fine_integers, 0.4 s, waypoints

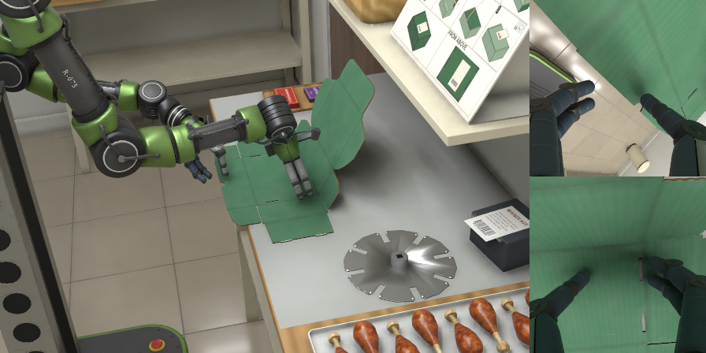R 572 -68 21, 25 -3 -97, 0 -100 3, 68, tips 0 -42 145, 12 43 147, -12 43 146. L 381 53 11, 34 -33 -88, 62 -63 47, 54, tips 0 36 145, 12 -35 146, -12 -35 146. Base. Camera 289 -1529 996, 11 84 -54, 98 -18 -7
57180,-6827,2055,30854,132,3947,6817,0,-4232,14469,1152,4274,14657,-1152,4316,14552,38073,5348,1115,24735,10206,2629,5397,0,3612,14547,1152,-3514,14622,-1152,-3476,14603,0,0,0

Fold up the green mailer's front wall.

57026,-6978,575,30724,20,3838,7304,0,-4732,14669,1151,4312,14659,-1152,4247,14732,38420,5371,1043,24743,10210,2611,5420,0,3638,14550,1152,-3548,14626,-1152,-3510,14608,-5,2,0
